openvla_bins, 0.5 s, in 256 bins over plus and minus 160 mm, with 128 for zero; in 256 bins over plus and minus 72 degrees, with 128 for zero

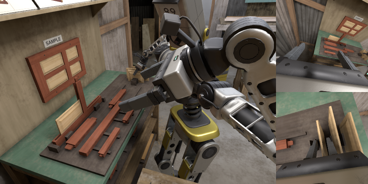R -22 -161 1489, -45 66 60, 34 -50 80, 31. L -1 -8 375, -75 30 59, 35 -58 74, 110. Base. Camera 1548, -5 -86 -51

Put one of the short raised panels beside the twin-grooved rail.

124 134 134 128 128 128 0 128 128 128 128 128 128 255 128 128 128
